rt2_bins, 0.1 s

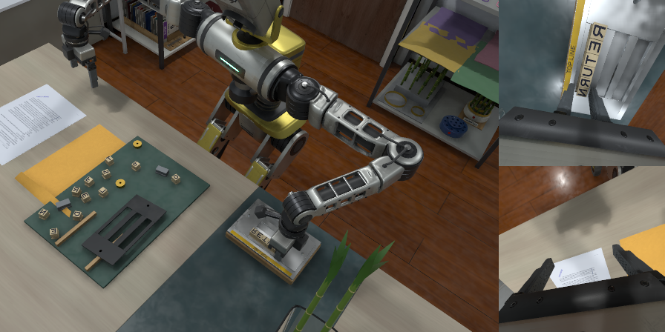R 350 -400 121, 0 0 -100, 3 100 0, 110. L 298 434 55, 0 0 -100, -99 -14 0, 27. Base. Camera 845 677 1075, -52 -38 -77, -70 70 13

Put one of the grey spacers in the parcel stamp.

0 128 128 128 128 128 128 0 128 128 133 128 128 128 180 128 128 128
